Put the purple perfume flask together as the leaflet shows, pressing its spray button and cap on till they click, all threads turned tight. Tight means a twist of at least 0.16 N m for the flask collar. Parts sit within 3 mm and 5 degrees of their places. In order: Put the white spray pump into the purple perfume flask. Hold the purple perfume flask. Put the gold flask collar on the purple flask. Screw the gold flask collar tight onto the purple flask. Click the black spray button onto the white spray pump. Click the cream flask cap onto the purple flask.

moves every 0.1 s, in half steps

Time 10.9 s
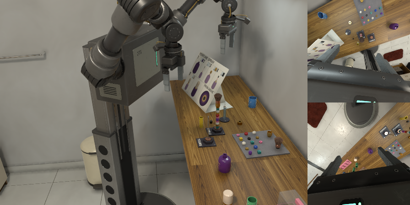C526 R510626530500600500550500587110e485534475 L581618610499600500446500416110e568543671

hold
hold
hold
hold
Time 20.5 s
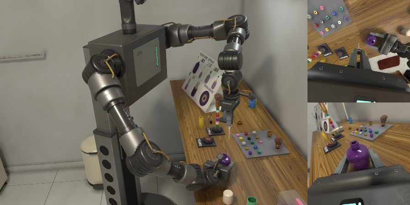C526 R565723528552524582584500446058e479662460 L570682538500600500446500416011e587588591

L458518415
L471526442
L485528469
L496518489
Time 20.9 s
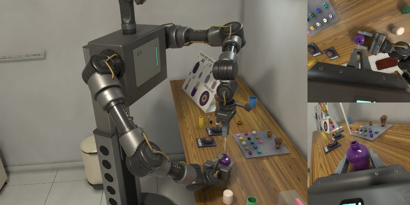C526 R565723528552524582584500446058e479663460 L563687525500600500446500416011e580593578

hold
hold
hold
hold
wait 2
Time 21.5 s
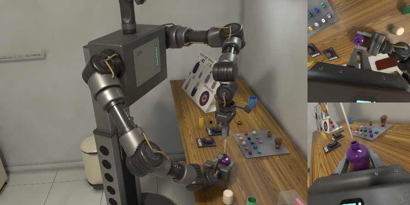C526 R565723528552524582584500446058e479663460 L563687524500600500446500416011e579594578

L501518502e499504498
L501536502
L498552501
L500558500
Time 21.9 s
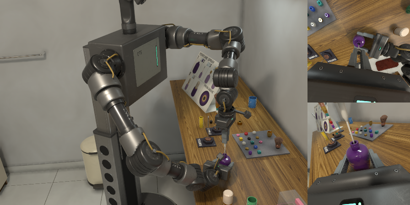C526 R565723528552524582584500446058e479662460 L563695525500600500446500416011e579597577

L500556500
L500550500
L500540500
L500532500
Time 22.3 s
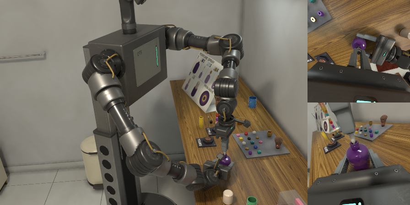C526 R565723528553524582584500446058e479662460 L563705525500600500446500416011e578605575

L500526500
L498524501
L500516500
hold
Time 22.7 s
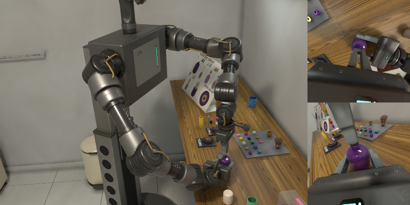C526 R565723528553524582584500446058e479662460 L563709525500600500446500416011e578609575

hold
hold
L500500500500500500529
hold
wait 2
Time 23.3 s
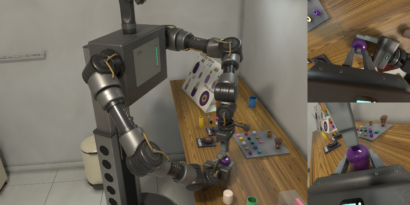C526 R565723528553524582584500446058e479662460 L563709525500600500446500416034e578609575

hold
hold
L500486500
L500464500
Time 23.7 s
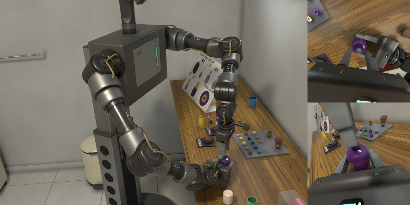C526 R565723528553524582584500446058e479662460 L563707525500600500446500416040e578608575

L507448513500492500500
L517444536500478500500
L526460561500466500500
L533484577500462500500
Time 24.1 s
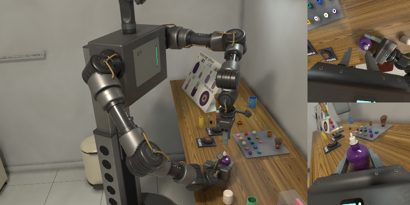C526 R565723528552524582584500446058e479663460 L567698533501600500462500408040e583601583

L537506587501460502500e547502579
L537516587501460502500e539508582
L537518587501462502500e537510580
L537520587500462500500
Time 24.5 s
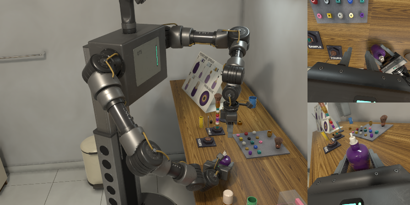C526 R565723528552524582584500446058e479662460 L575701551500600500489500401040e592603600

L537518587500460500500
L537518587502460499500
L537518587502462499500
L536518585500462500500
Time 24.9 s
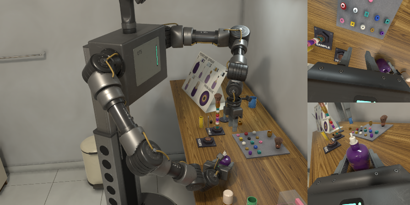C526 R565723528552524582584500446058e479662460 L583705570500600500518500402040e597606618

L536518585500462500500
L536520585500462500500
L537520587500460500500e500506585
L537518587500460500500
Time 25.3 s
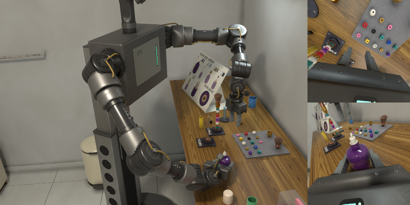C526 R565723528553524582584500446058e479662460 L589708585500600500541500409040e598608637

L539518586500460500500
L537518587500462500500
L537518587500462500500
L537518587500462500500
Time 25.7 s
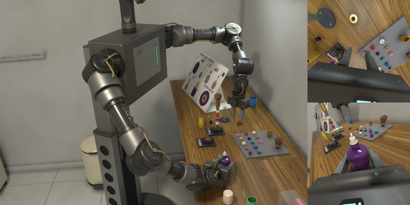C526 R565723528553524582584500446058e479662460 L598713605500600499568500427040e596610655

L536518585502462499500
L535518581502462499500e481502560
L528514567500468500500e483498548
L522510550500478500500
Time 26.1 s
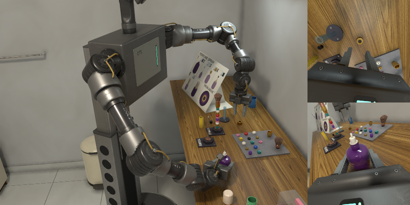C526 R565723528553524582584500446058e479662460 L605716621500600500584500445040e592611668

L512506530500486500500
hold
L503500501
hold
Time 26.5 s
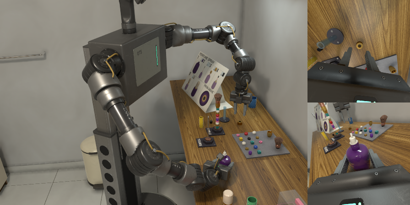C526 R565723528553524582584500446058e479662460 L606717624500600500586500449040e590611671

hold
hold
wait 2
L502520499
L502542499
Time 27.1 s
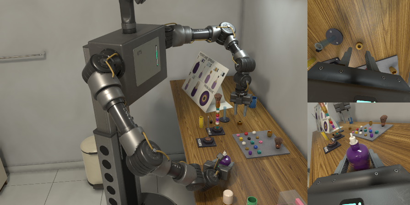C526 R565723528553524582584500446058e479662460 L606719624500600500586500449040e591612670

L502554499
L501552497
L501544497
L500536500
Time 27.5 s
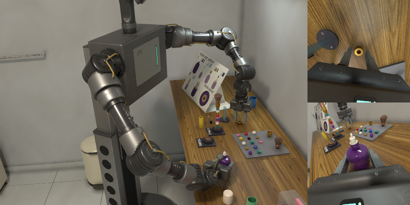C526 R565723528553524582584500446058e479662460 L606729623500600500586500449040e591618667

L500522500
hold
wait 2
L500498500500500500471
hold
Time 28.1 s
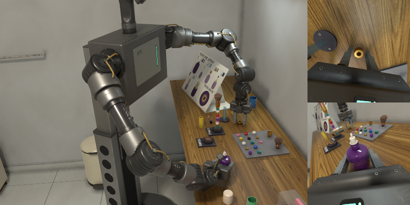C526 R565723528553524582584500446058e479662460 L606731623500600500586500449040e591620666

L500500500
hold
hold
hold
L500488500500498500500
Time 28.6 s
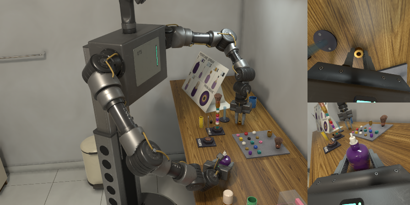C526 R565723528553524582584500446058e479662460 L606731623500600500586500449026e591620666

L499468498500496500500
L494444483500488500500
L482430462500476500500e511462488
L474426437500468500500e515466471
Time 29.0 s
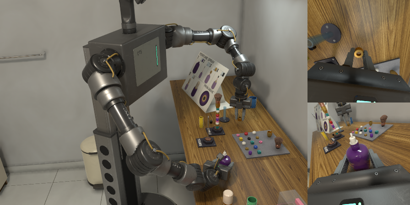C526 R565723528553524582584500446058e479662460 L605721620500600500590499457026e591615667

L466434421501466502500e519472453
L463444413501466502500
L462448410501464502500
L459452406500464500500
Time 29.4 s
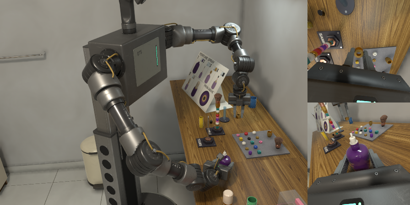C526 R565723528552524582584500446058e479662460 L598710605500600500597500477026e595610656

L459454406500464500500
L458458405500464500500e513480411
L460464404501464502500e510464395
L457468403501464502500e505466392
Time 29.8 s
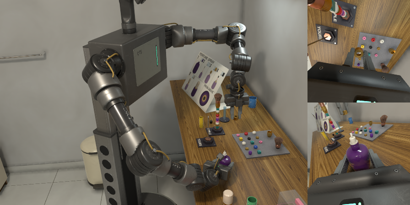C526 R565723528552524582584500446058e479662460 L589700583500600500600500507026e598605637

L457474401500464500500e498478392
L457480401500464500500e490476393
L458484398500464500500e482478390
L456492399500464500500e478492395
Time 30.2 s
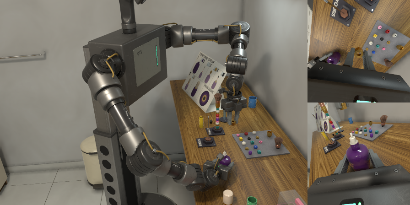C526 R565723528552524582584500446058e479662460 L580695562500600501595500532026e596600614

L455498397498464501500
L456504399498464501500
L456506399498464501500
L457512403499466498500
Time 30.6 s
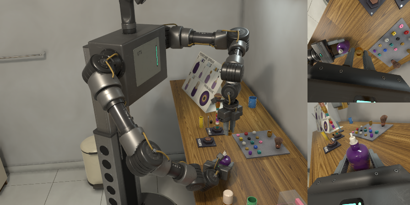C526 R565723528552524582584500446058e479662460 L571695543499600500585500553026e589603593

L459518406499468498500
L468526427500472500500
L482528453498480501500e471518459
L491524480498488501500e485514482
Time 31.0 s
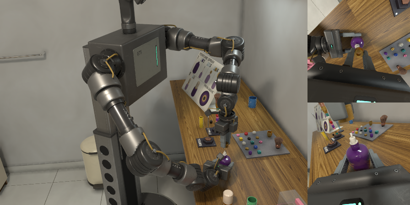C526 R565723528552524582584500446058e479662460 L563700525500600501571500571026e580608578

L499512496
hold
hold
hold
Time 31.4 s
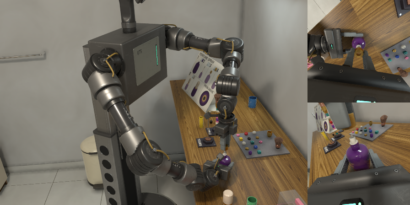C526 R565723528552524582584500446058e479662461 L563702525500600500569500572026e580609578

hold
L500500500
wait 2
L500508500
L500518500
L500522500
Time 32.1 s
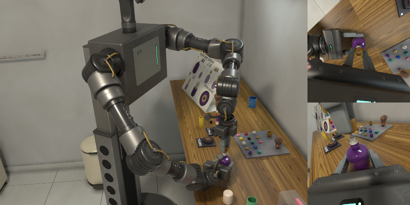C526 R565723528552524582584500446058e479662461 L563704525499600500569500572026e579611578

L500522500
L500522500
L500520500500502500500
L500514500499516498500
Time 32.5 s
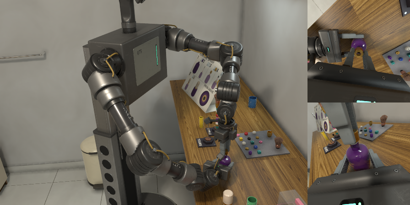C526 R565723528552524582584500446058e479662461 L563708524500600500569500572026e579614577

L500508500499530498500
L500504500500538500500
L500504500500540500500
L500504500500542500500
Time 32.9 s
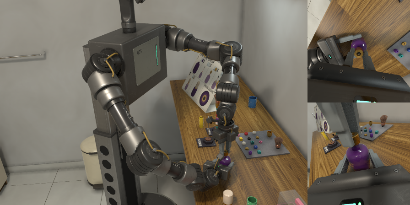C526 R565723528552524582584500446058e479662461 L563710524500600500587500550026e578613577

L500504500500540500500e497486492
L500502500500540500500
L500502500500540500500
L500502500500540500500
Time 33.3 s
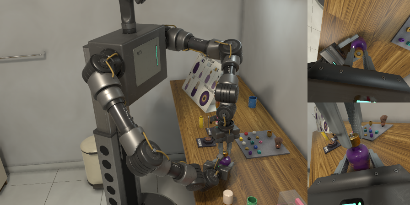C526 R565723528552524582584500446058e479662460 L563710524500600500597500526026e578611576

L500506500500540500500
L500506500500540500500
L500506500500540500500
L500506500500540500500
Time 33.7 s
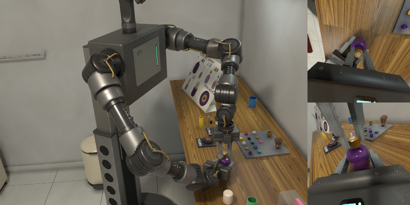C526 R565723528553524582584500446058e479662460 L563711525500600500600500497026e577610575

L500508500500542500500
L500508500500550500500e493486486
L499508498502562499500
L499508498502582499500
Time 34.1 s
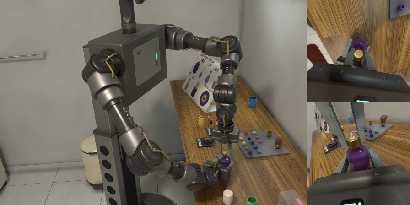C526 R565723528553524582584500446058e479662460 L563711525500600500589500455026e576606573

L499508498500598500500
L500508500500606500500e496498495
L499508498500610500500e500510500
L499508498500608500500e500510500
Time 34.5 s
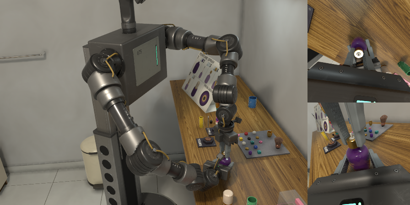C526 R565723528553524582584500446058e479662461 L563711525500600500542500409026e575604572

L499508498500608500500e497502497
L499508498500610500500e499504496
L499508498500610500500e500508500
L499508498500610500500e499506496
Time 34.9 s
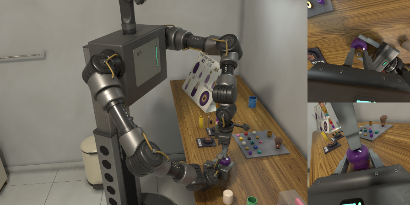C526 R565723528553524582584500446058e479663460 L563711525500600500457500410026e575604572

L500508500500608500500e499506498
L500508500500608500500e500506500
L499508498501608502500e499506496
L499506498500608500500e499504498
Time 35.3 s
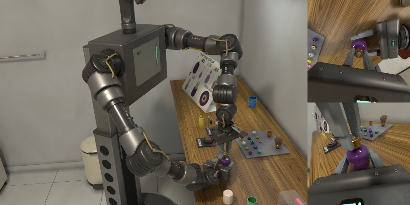C526 R565723528553524582584500446058e479662460 L563711525500600500406500465026e575604572

L499506498500610500500e497502497
L499506498500610500500e499506498
L499506498500610500500e501510502
L499506498500608500500
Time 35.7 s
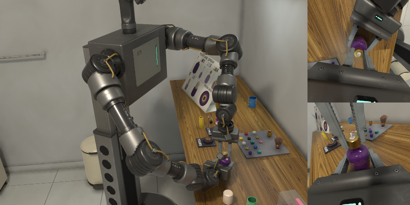C526 R565723528553524582584500446058e479662460 L563712525500600500409500542026e575604572

L499506498500608500500e499502496
L499506498500608500500e500508500
L499506498501608502500e500508500
R500500500500500500500 L500506500501610502500e497502499
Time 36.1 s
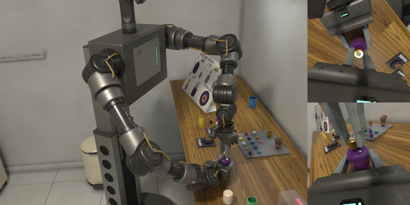C526 R565723528553524582584500446058e479662460 L563712525500600500456500590026e575604572

L500506500500606500500
L499506498500590500500
L500506500500572500500
L500506500500542500500
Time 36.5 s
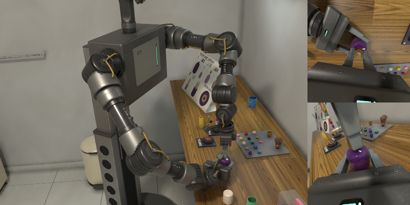C526 R565723528553524582584500446058e479662460 L563712525500600500523500597026e574601570

hold
hold
hold
L500506500500500500510
hold
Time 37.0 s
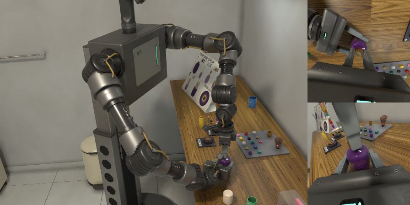C526 R565723528553524582584500446058e479662460 L563712525500600500527500596028e573601570

hold
hold
L500498500500490500500
L500494500500476500500
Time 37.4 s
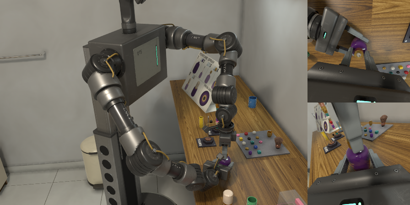C526 R565723528553524582584500446058e479662460 L563712525500600500522500598036e573601570

L500494500500460500500
L500498500500446500500
L500500500500430500500
L501500502500412500500
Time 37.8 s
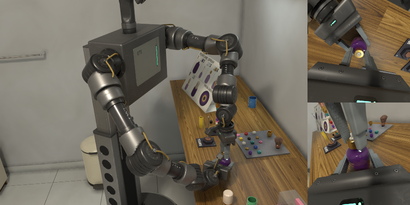C526 R565723528553524582584500446058e479662460 L563712525500600500479500598036e575604571

L501500502500400500500
L500500500500394500500
L500500500500394500500
L500500500500394500500
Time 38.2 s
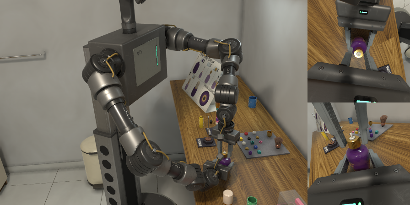C526 R565723528553524582584500446058e479662460 L563712525500600500417500556036e577610575

L500500500500394500500
L498502501500394500500
L500500500500394500500
L500500500500394500500
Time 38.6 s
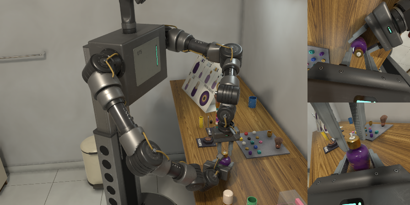C526 R565723528553524582584500446058e479662460 L563712525500600500400500493036e578616577

L500500500502394499500e499518504
L500500500502394499500e498508501
L499500498499394498500e499500498
L500500500499392498500e500500500
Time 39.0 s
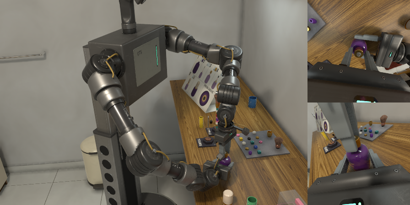C526 R565723528553524582584500446058e479662460 L563712524500600500441500420036e578618578

L498500501500394500500e499496498
L500500500500394500500
L500500500500394500500e500500500
L500502500500392500500e500498500
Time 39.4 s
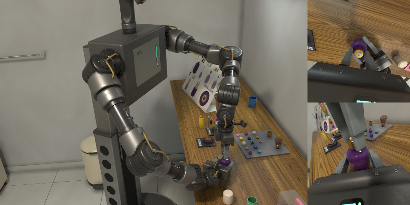C526 R565723528553524582584500446058e479662460 L563712525500600500503500400036e578619578

L500500500500394500500e499494498
L498500501500394500500e500500500
L500498500500394500500e500498500
L500500500500392500500e501502502
